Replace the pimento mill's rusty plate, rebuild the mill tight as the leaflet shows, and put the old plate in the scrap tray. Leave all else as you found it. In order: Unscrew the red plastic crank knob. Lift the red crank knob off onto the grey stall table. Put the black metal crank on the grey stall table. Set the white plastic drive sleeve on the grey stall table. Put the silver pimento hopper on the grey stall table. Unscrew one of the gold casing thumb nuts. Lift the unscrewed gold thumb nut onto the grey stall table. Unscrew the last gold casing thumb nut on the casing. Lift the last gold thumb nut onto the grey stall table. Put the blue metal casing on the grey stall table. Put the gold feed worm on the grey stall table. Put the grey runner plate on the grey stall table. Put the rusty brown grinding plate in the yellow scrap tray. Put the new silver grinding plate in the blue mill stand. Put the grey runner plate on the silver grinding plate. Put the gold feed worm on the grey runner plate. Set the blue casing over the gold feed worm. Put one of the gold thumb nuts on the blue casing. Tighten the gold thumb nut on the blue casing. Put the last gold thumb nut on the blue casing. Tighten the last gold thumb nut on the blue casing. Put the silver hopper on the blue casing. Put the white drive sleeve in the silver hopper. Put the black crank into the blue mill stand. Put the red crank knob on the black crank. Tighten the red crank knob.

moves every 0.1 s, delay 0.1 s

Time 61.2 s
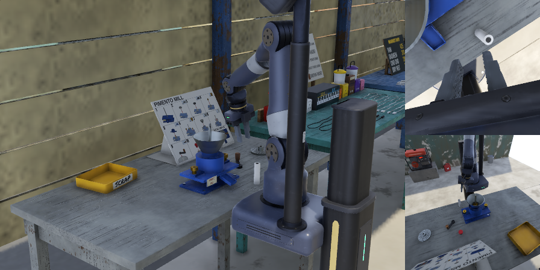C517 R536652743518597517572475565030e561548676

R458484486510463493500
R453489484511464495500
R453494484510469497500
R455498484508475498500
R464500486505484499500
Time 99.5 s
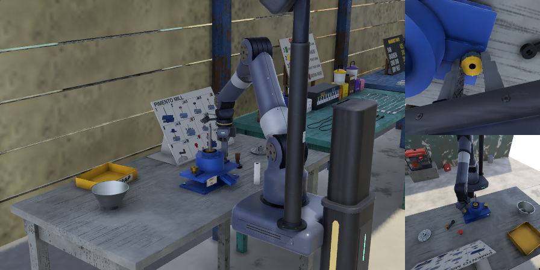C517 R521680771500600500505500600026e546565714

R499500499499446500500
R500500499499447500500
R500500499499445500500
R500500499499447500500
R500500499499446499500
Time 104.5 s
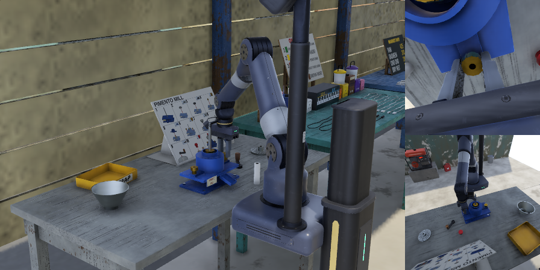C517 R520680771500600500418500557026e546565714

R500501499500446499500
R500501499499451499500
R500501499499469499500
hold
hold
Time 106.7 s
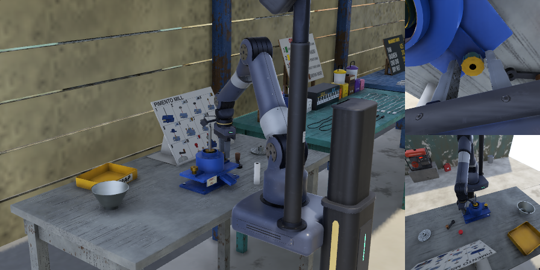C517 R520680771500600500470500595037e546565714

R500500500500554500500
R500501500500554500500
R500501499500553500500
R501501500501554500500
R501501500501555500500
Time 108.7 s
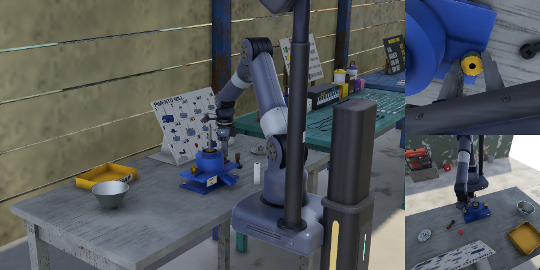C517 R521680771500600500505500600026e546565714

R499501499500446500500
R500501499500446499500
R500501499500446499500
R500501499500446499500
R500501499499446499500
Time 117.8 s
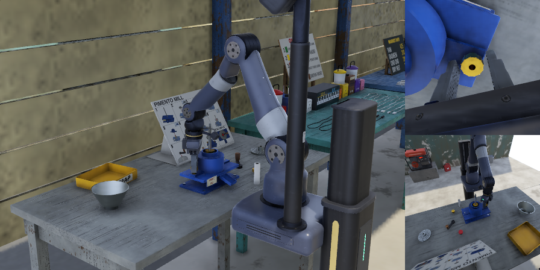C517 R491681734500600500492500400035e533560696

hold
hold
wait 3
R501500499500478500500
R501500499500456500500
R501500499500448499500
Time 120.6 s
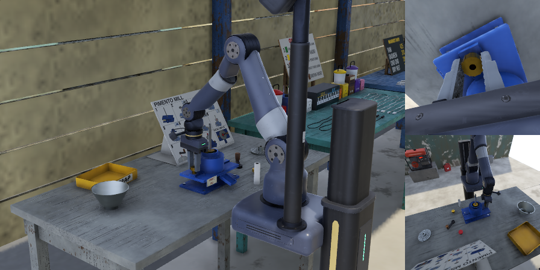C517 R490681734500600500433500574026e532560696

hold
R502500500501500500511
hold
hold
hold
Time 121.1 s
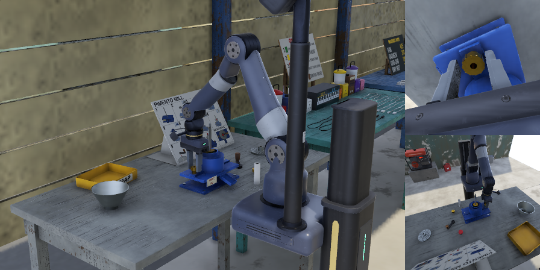C517 R491681734500600500431500573037e533560696

R500501500500504500500
R500501500500523500500
R501501500500542500500
R501501500500551500500
R500500500500553500500
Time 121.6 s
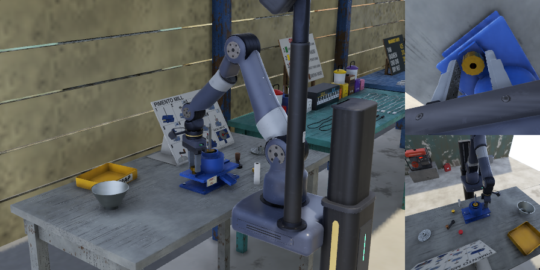C517 R491681734500600500458500591037e533560696

R500500500500553500500
R500501500500553500500
R500501500500553500500
R500500500501552501500
R500500500501553501500
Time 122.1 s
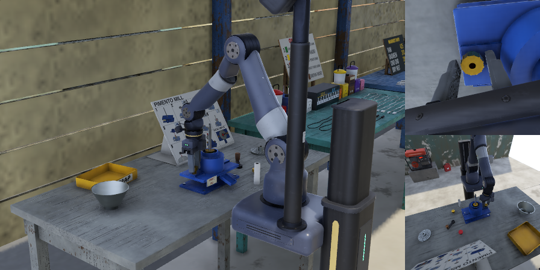C517 R491681734501600500554500584037e532560696

R500501500500554500500
R500501500500553500500
R500500500500552500500
R501500500500552501500
R501501500500552501500
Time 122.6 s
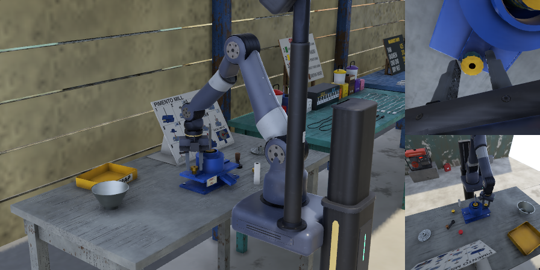C517 R490681734501600500600499499037e532560696

R500501500500552500500
R500501500500554500500
R500501500501554500500
R500500500501553500500
R500500500500552500500
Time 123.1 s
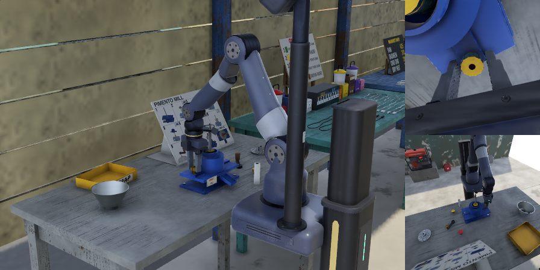C517 R491681734500600500553500415037e532560696

R500500500500552501500
R500501500500553501500
R500501500500550500463
R501501500500530500500
R501500500500511500500
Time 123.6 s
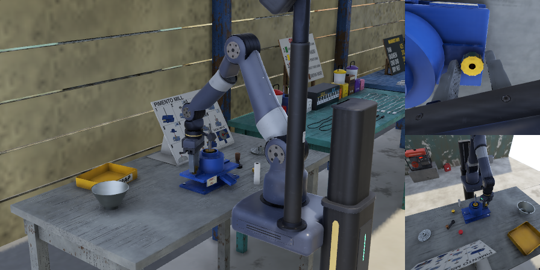C517 R490681734500600500460499409032e533560696

R501500499
R501500499500496500500
R501500499500477500500
R501500499500457500500
R501500499500448500500
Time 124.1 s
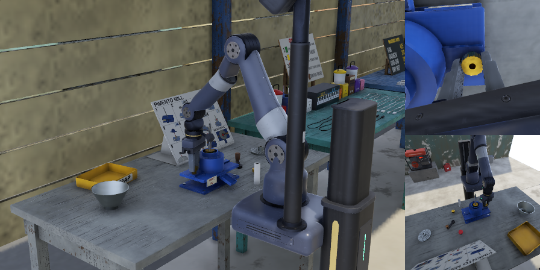C517 R490681734500600500463500407026e533560696

R501500499500447500500
R501500499500447499500
R501500500500445499500
R501500500500446500500
R501500500500447500500
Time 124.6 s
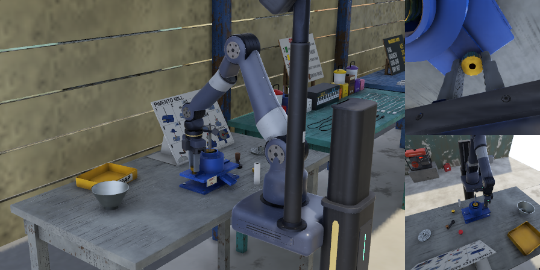C517 R490681734500600500557500418026e533560696

R501500500500447499500
R501500500500447499500
R501500500500447499500
R500500500500448499500
R500500500500447499500
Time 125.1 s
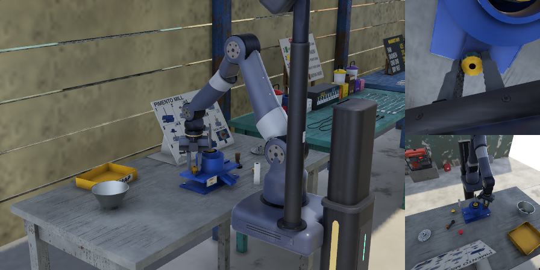C517 R490681734500600500600500504026e533560696

R500500500500447499500
R500500500500446499500
R500500500500447499500
R500500500500447499500
R500500500500447499500
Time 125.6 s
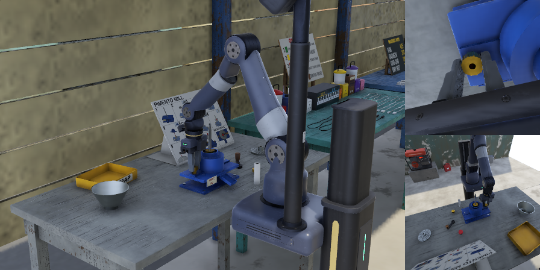C517 R490681734500600500550501587026e533560696

R500500500500447499500
R500500500501447499500
R500500500501448500500
R500500499500451500500
R500500499500469500500
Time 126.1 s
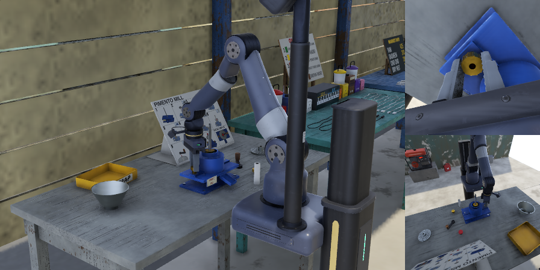C517 R490681734500600500454500589026e533560696

R500500499500489500500
hold
hold
R500500499500501500511
hold
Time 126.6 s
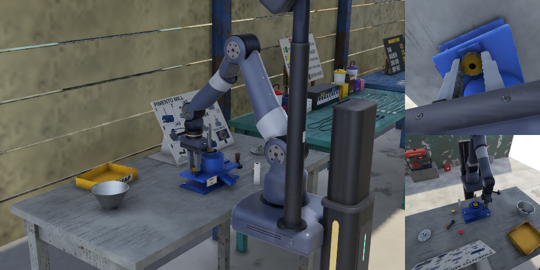C517 R490681734500600500431500572026e533560696

hold
hold
R501501500500504500500
R501501500501522500500
R500501500501542500500
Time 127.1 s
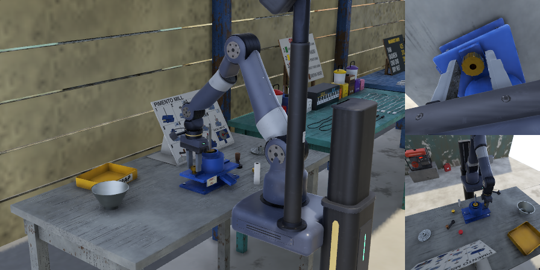C517 R490680734500600500433500574037e533560696

R500501500500551500500
R501501500500553500500
R501500500500553500500
R500500500500553501500
R500501500500553501500
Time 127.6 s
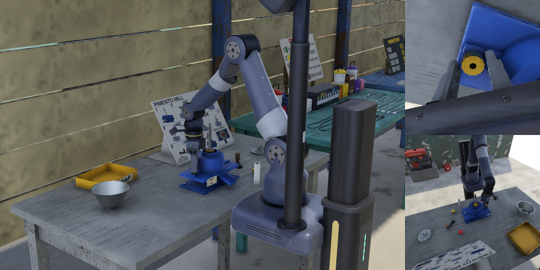C517 R491681734501600500517500599037e532560696

R500501500500552500500
R500500500500554500500
R500500500500554500500
R501501500500553500500
R501501500500552500500
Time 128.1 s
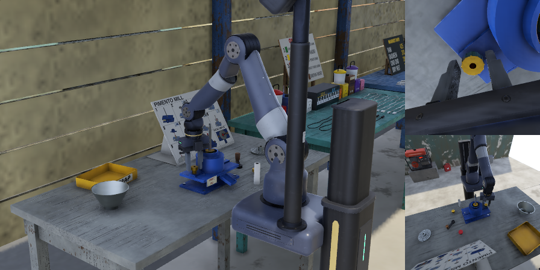C517 R490680734500600500592500538037e533560696

R500500500501553500500
R500500500501554500500
R500501500500552501500
R501501500500553501500
R501501500500553500500
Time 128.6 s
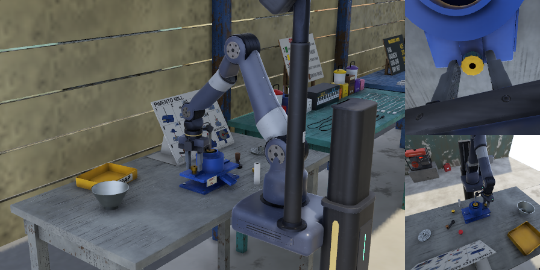C517 R490680734500600500582500443037e533560696

R500500500500553500500
R500500500501553500500
R500500500501554500500
R500501500500552500500
R500501500500549501463
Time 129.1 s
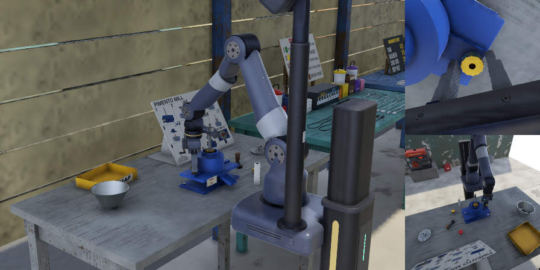C517 R490680734500600500497500400037e533560696

R501501500500531500500
R501500500500511500500
hold
R500501499500496500500
R500501499500478500500
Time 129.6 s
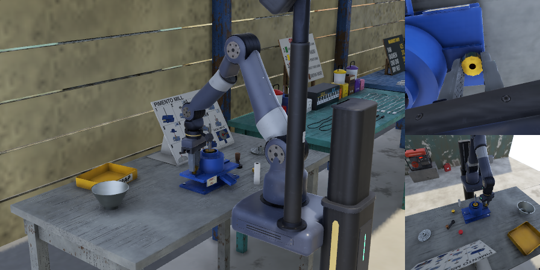C517 R490680734500600500451500413025e533560696

R500501499500458500500
R500501500500449500500
R500501500500447500500
R500501499500446500500
R500501499500447500500
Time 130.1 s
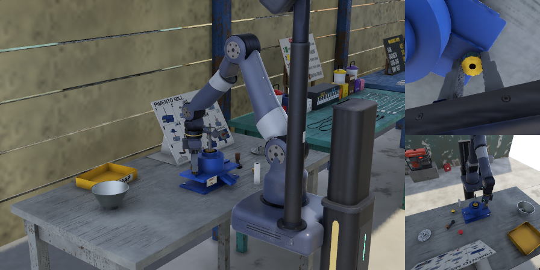C517 R490680734500600500522500402025e533560696

R500501499500447500500
R500501499500447500500
R500501499500447499500
R500501499500447499500
R500501499499447499500
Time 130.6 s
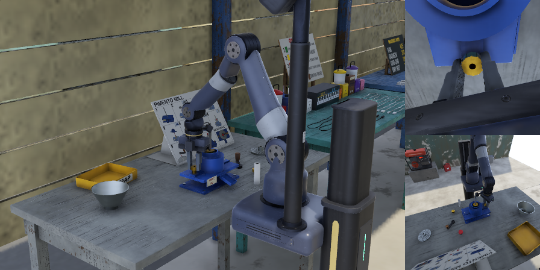C517 R490680734500600500594500466025e533560696

R500501499499447499500
R501501499500447499500
R500501499500447500500
R500501499500448499500
R500501499500448499500
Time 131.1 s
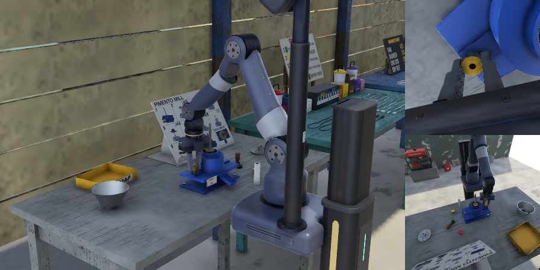C517 R490680734500600500579500561025e533560696

R500501499500447500500
R500501499500447500500
R500501499500447499500
R500501499500447500500
R500501499500448500500
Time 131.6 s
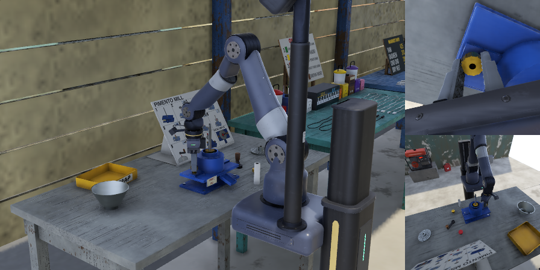C517 R490680734500600500492500600025e533560696

R500501499500451500500
R500501499500469500500
hold
hold
hold
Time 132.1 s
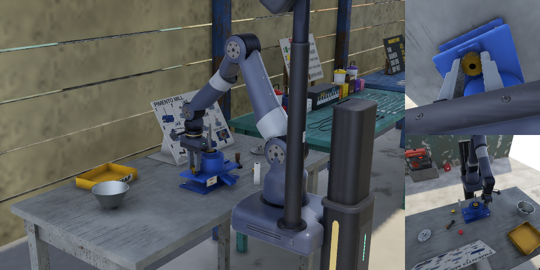C517 R490680734500600501431499573025e533560696

R500501499500500500512
hold
hold
hold
R501500500500512500500
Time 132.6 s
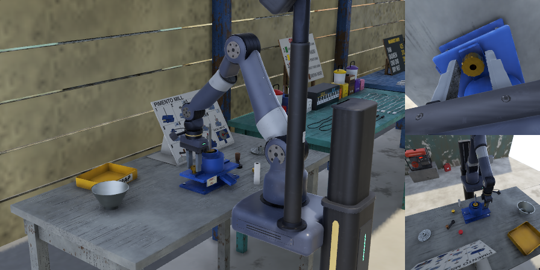C517 R490680734500600501431499573037e533560695

R501500500500533500500
R501501500500548500500
R500501500500552500500
R500501500500553500500
R500500500500554501500
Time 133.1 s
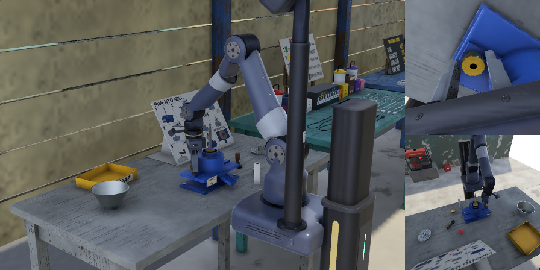C517 R490680734500600500496500600037e533560696

R500500500500554501500
R501500500500553500500
R501501500500553500500
R500501500500553500500
R500501500500553500500
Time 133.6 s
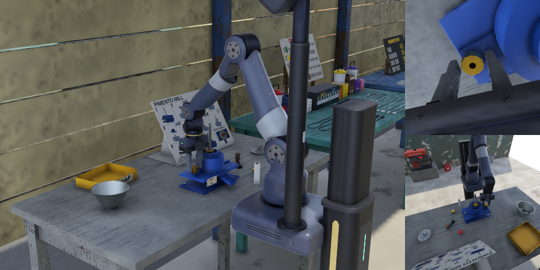C517 R491680734500600500583500556037e533560696

R500501500500553500500
R500500500501554500500
R500500500501553500500
R501501500500553501500
R501501500500553501500
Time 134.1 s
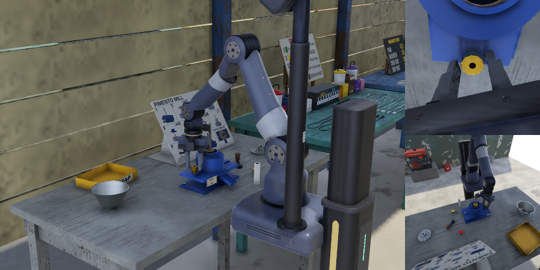C517 R490680734500600500592500461037e532560696

R500500500500553500500
R500500500500553500500
R500501500501554500500
R501501500501554500500
R500501500500552501500
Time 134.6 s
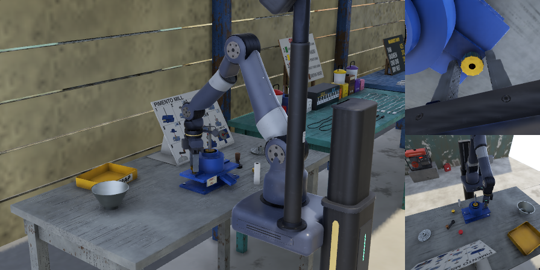C517 R490680734500600500516500401037e533560696

R500500500500552501500
R500500500500540500463
R501501500500520500500
hold
hold
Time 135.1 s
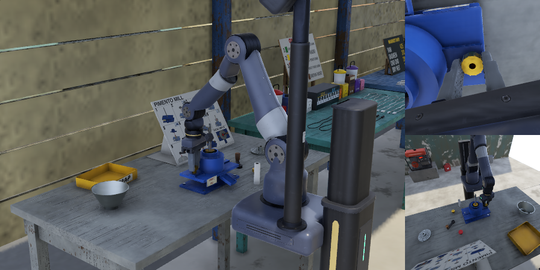C517 R490680734499600500451500413027e533560696

hold
hold
R501501499500488500500
R501501499500466500500
R501501499500452499500
R501501499500447499500
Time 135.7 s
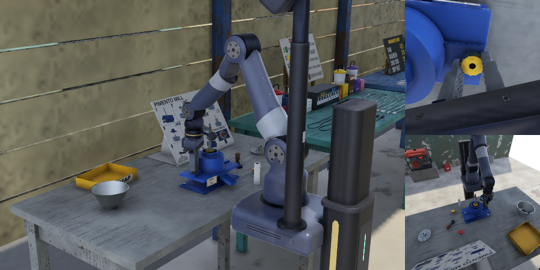C517 R490680734499600500482500402027e533560696

R501501499500447500500
R501501500500447499500
R501501500500447499500
R501501500500447500500
R501501500500447499500
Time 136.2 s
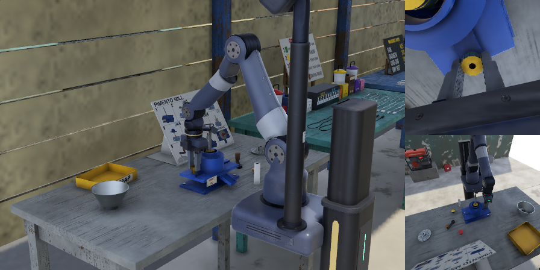C517 R490680734500600500573500431027e533560696

R501501500500446499500
R500501500500447500500
R500501500500446499500
R500501500500447499500
R500501500500447499500
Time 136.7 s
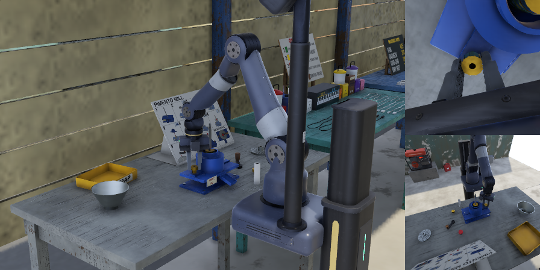C517 R490680734500600500597500525027e533560696

R500501500500447499500
R500501500500448499500
R500501500500447499500
R500501500500447499500
R500501500500446500500
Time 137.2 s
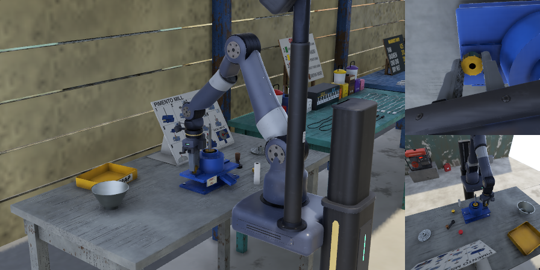C517 R490680734500600500532500595027e533560696

R500501500500447500500
R500501500500447499500
R500501499500447500500
R500501499500458500500
R500501499500480500500
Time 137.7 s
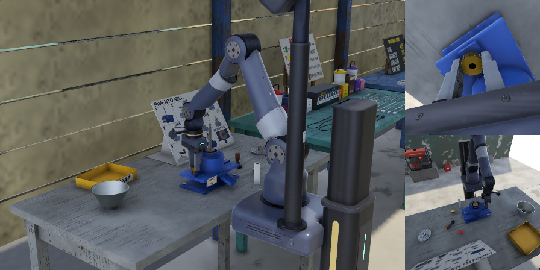C517 R490680734500600500439500579027e533560696

hold
hold
R500501499500500500510
hold
hold
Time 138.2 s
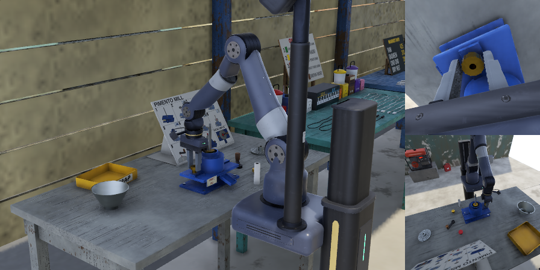C517 R490680734500600500431500572036e533560696

hold
R501500500500504500500
R501500500500523500500
R500501500501543500500
R500501500501551500500
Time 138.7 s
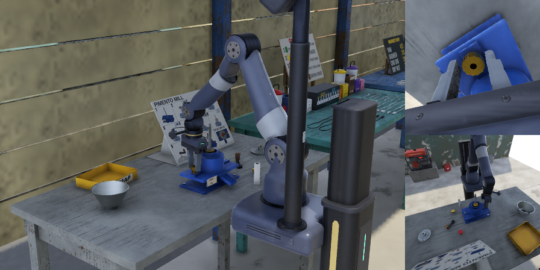C517 R490680734500600500450500587037e533560696

R500501500500552500500
R501500500500553500500
R501500500500553500500
R500501500500552501500
R500501500500552501500
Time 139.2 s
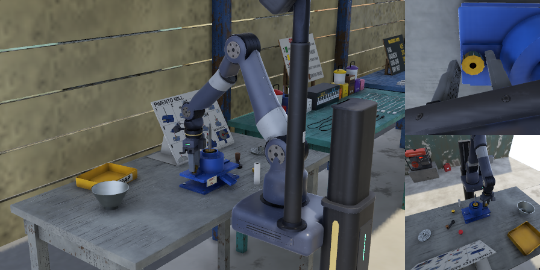C517 R490680734500600500545500589037e533560695

R501501500500553500500
R500500500500553500500
R500500500500553500500
R500500500500553500500
R500501500501553500500
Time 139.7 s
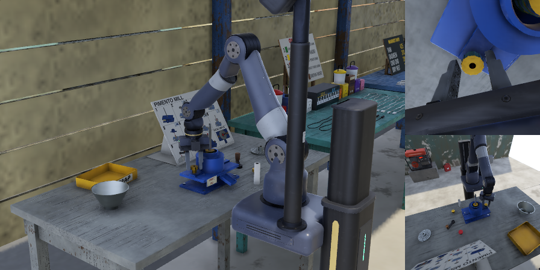C517 R490680734500600499600500509037e533560696

R501501500501553500500
R501501500500553501500
R500501500500553501500
R500501500500553500500
R500500500500553500500
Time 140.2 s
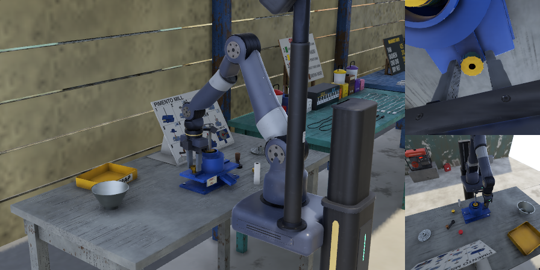C517 R490680734500600500562500421037e533560696

R501500500501553500500
R501500500501553500500
R500501500500552501500
R500501500500550501463
R500501500500531500500
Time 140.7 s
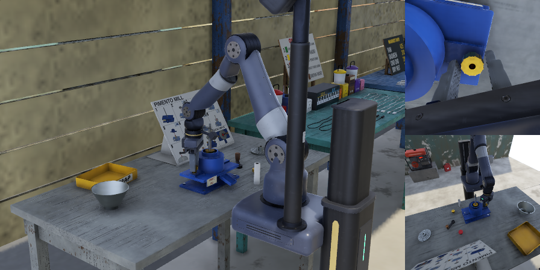C517 R490680734499600500468500405037e533560696

hold
hold
R500501500500496500500
R500501500500478500500
R500500500500458500500
